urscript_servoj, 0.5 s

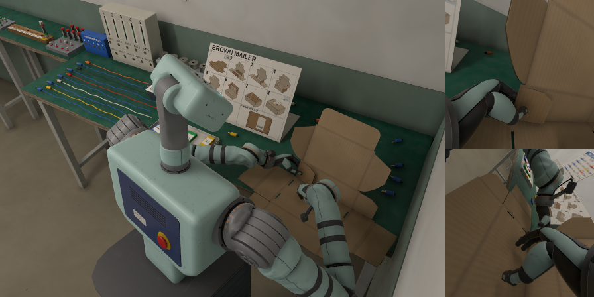R joints 22 40 -26 122 69 -82 -5, 434 -146 30, 29 -10 -95, 34 94 0, 53, tips 13 6 104, 20 71 106, 3 73 105. L joints 37 24 -47 95 24 -41 117, 522 -50 33, 12 -88 -45, -97 -20 14, 0, tips 13 -37 101, 17 -48 104, 4 -48 104. Torso joints 235. Base. Camera -279 -512 1037, 49 53 -70, 70 -72 -5
servoj([0.3837, 0.6930, -0.4458, 2.1315, 1.1960, -1.4323, -0.0815]) # right
rq_move(86) # right
set_thumb([0.013, 0.006, 0.104]) # right
set_index([0.020, 0.071, 0.106]) # right
set_middle([0.003, 0.073, 0.105]) # right
servoj([0.6405, 0.4168, -0.8248, 1.6650, 0.4133, -0.7160, 2.0459]) # left
rq_move(255) # left
set_thumb([0.013, -0.037, 0.101]) # left
set_index([0.017, -0.048, 0.104]) # left
set_middle([0.004, -0.048, 0.104]) # left
set_torso([0.235])
set_base([0.000, 0.000, 0.0000])

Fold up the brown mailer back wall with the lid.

servoj([0.4209, 0.7161, -0.4416, 2.1636, 1.2398, -1.4829, -0.0211]) # right
rq_move(80) # right
set_thumb([0.012, 0.005, 0.104]) # right
set_index([0.018, 0.074, 0.106]) # right
servoj([0.5292, 0.4094, -0.7535, 1.7635, 0.3317, -0.8098, 2.1025]) # left
set_thumb([0.015, -0.054, 0.092]) # left
set_index([0.017, -0.032, 0.097]) # left
set_middle([0.004, -0.041, 0.101]) # left
set_base([0.000, 0.000, 0.0002])
